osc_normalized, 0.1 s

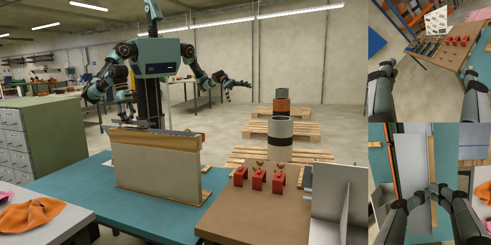R 469 -387 367, 19 3 -98, 45 -89 6, 0, tips 0 -6 144, 12 7 146, -12 6 146. L 536 286 427, 91 -14 -39, -34 -78 -52, 126, tips 0 75 145, 12 -74 147, -12 -74 147. Base. Camera 1584 -796 614, -82 53 -23, 56 83 -6

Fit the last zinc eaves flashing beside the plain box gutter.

[0.012, -0.023, -0.013, -0.010, 0.002, 0.001, 1.00, 0.000, 0.000, 0.000, 0.000, 0.000, 0.000, 0.000, 0.000, 0.000, 0.001, 0.002, -0.001, 0.000, 0.000, 0.000, -1.00, 0.000, 0.000, 0.000, 0.000, 0.000, 0.000, 0.000, 0.000, 0.000, 0.000, 0.000, 0.000]
